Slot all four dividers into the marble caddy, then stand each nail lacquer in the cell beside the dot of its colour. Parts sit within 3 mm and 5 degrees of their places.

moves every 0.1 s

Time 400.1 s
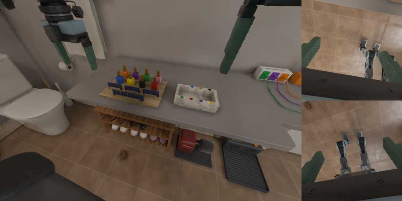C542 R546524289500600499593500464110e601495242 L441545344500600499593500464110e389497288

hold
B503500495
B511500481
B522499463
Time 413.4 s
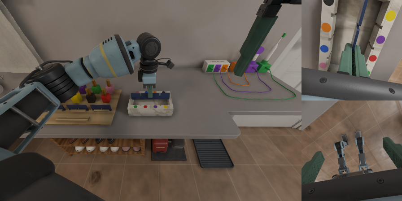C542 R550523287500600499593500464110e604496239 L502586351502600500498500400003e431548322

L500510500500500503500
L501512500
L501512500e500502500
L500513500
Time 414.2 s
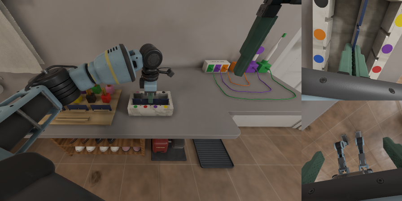C542 R550523287500600499593500464110e604496239 L502594351500600500498500400003e431551321

hold
L500501500500500500517
hold
hold
hold
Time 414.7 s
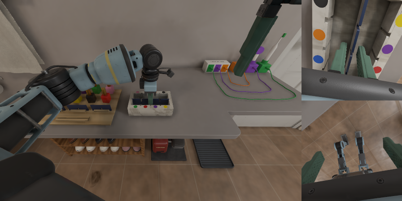C542 R550523287500600499593500464110e604496239 L502594351500600500498500400020e431551321

L500494500
L500485500
L499474500
L495464499e497480500
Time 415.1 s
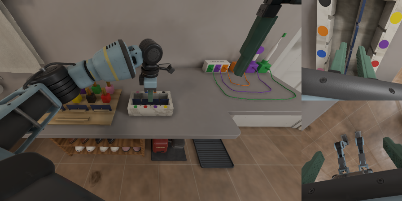C542 R550523287500600499593500464110e604496239 L502589351500600500498500400020e432548322

L486464498e487473499
L473475497e475480497
L461488495e463493494
L451495494e455500491
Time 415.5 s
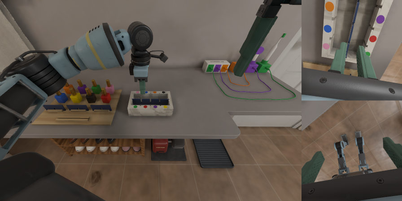C542 R550524287500600500593500464110e604496239 L491578350500600500498500400020e422541320

L446500493499500500510e450505487
L445500493e450502483
L445501493
L445502493
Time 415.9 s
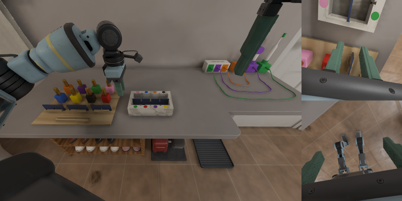C542 R550523287500600500593500464110e604496239 L468577347500600500498500400030e401541313

L445505493
L447506493
L454509494
L464512496500499500500
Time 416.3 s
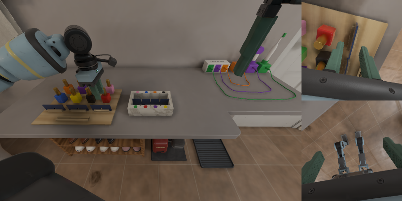C542 R550523287500600499593500464110e604496239 L446580344500600500498500400030e383544302

L475513497
L486511499
L494509500
L498507500
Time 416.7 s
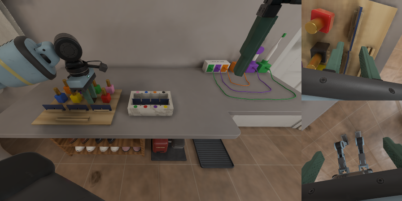C542 R550523287500600499593500464110e604496239 L439584344500600500499500400030e378545297

L499504500
hold
hold
hold
L501504499500501500500
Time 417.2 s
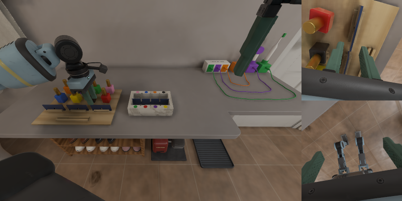C542 R550523287500600499593500464110e604496239 L438586344500600500499500400030e378545297

L502509499
L501515499
L501518500
L501517500
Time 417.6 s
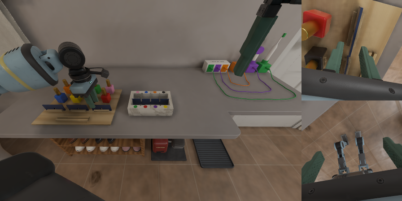C542 R550523287500600499593500464110e604496239 L439591343500600500498500400030e377547297

L500514500
L500509500
L500506500
hold
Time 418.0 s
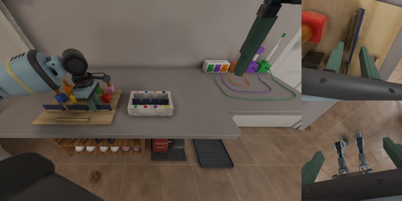C542 R550523287500600499593500464110e604496239 L439596343500600500498500400030e377548297

hold
L500500500500500501470
hold
hold
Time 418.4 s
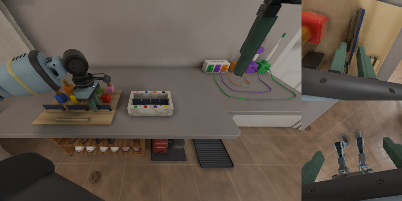C542 R550523287500600499593500464110e604496239 L439596343499600500498500400013e378548297

hold
hold
hold
L500498500
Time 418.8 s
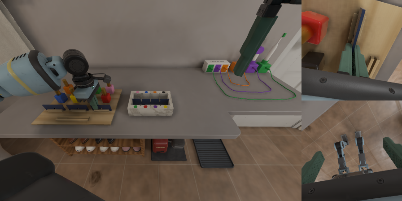C542 R550523287500600499593500464110e604496239 L439596343499600500498500400003e378548297

L500491500
L501482500500498499500e501492501
L502474500501491499500
L506470500501485499500
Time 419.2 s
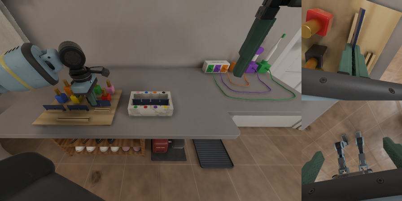C542 R550524287500600499593500464110e604496239 L440588343500600501507501400003e378546297

L514473500500482500500
L523478501500481500500
L531487501500481499500
L535495502501481499500
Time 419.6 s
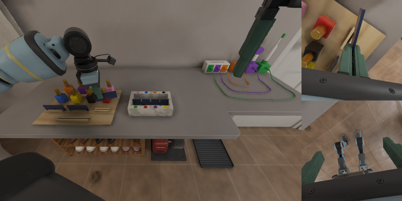C542 R550524287500600499593500464110e604496239 L450580344501600501534501406003e384544303

L536500502501481499500e524496518
L536501501501481499500
L537500501501480499500
L537500501501480499500
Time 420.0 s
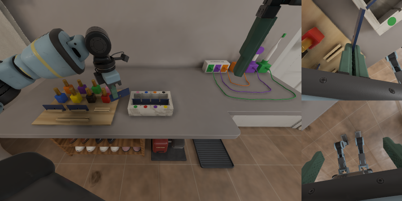C542 R550524287500600499593500464110e604496239 L466580344501600503560502420003e395543311

L536500502500481499500
L536500502500481499500
L536500501501480499500
L536500501501480499500
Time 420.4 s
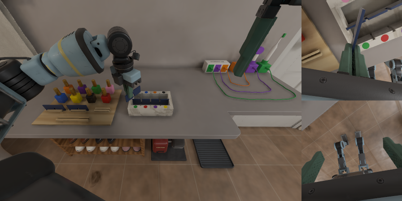C542 R550524287500600499593500464110e604496239 L481580344501600504580502440003e408543317

L536500502501481499500e531496510
L536500502501481499500e530495508
L536500501501480499500
L536500501501480499500
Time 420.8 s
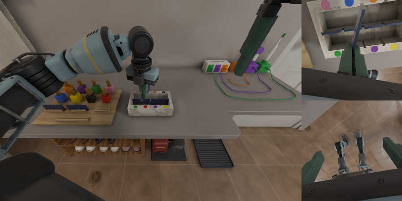C542 R550523287500600499593500464110e604496239 L497580345501600505594501466003e422541321

L536502501501481499500
L535502501501482499500
L529503501501485499500
L522503501501488499500
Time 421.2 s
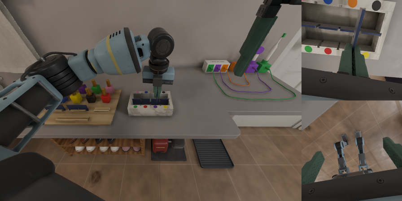C542 R550523287500600499593500464110e604496239 L510581345500600506600501490003e436542322

L514502501501492499500
L509502500500495500500
L505503500500497500500
L503503500500498500500
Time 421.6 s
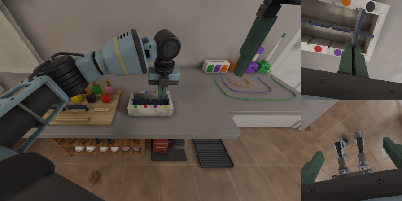C542 R550523287500600499593500464110e604496239 L514582346500600507600500497003e441542322

hold
L500500500
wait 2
L498500500
L496500500500499500500
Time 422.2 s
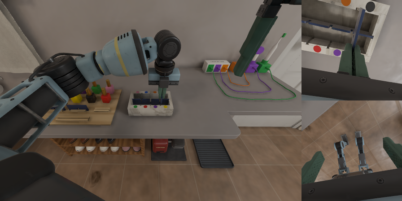C542 R550523287500600499593500464110e604496239 L514582346500600507600500498003e440542322

L496503500
L498507500
L500508500e498501500
L500507500
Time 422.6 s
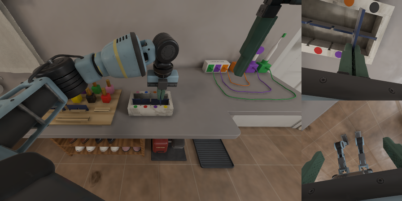C542 R550523287500600499593500464110e604496239 L513585345500600507600500499003e439543322

L500504499
L500502498499500500500
L500503499496500500500
L500505500493500499500
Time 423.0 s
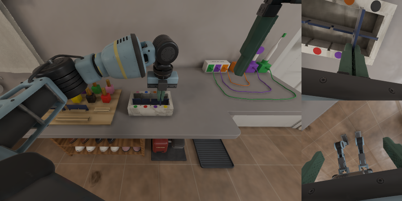C542 R550523287500600499593500464110e604496239 L513586345500600504600500499003e439543322

L500508501
L500511501498500500500
L500513501
L500513501
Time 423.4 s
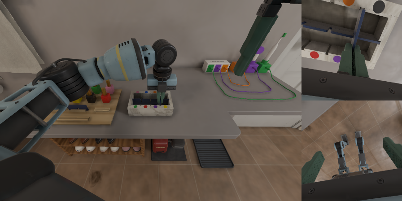C542 R550523287500600499593500464110e604496239 L513590345500600500600500499003e440546322

L499512501
L499509501
L500506500
hold
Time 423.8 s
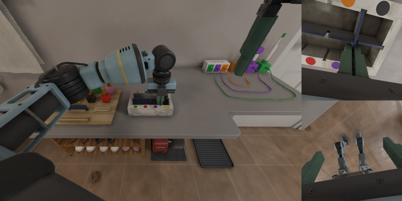C542 R550523287500600499593500464110e604496239 L513594346500600500600500499003e439548322

hold
L500501500500500501517
hold
L500501500500500500500
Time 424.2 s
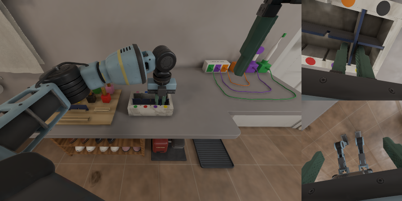C542 R550523287500600499593500464110e604496239 L513594346499600500600501499020e440548322

hold
L500498500
L500490500500501500500
L499479500500503500500
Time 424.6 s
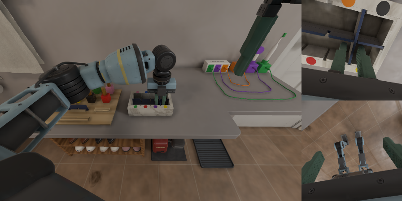C542 R550523287500600499593500464110e604496239 L513593346500600500600500498020e440548322

L497466500500508500500e499480500
L492456500500514500500
L481453499500518500500e486470499
Re500501500 L469460498500519500500e473470497
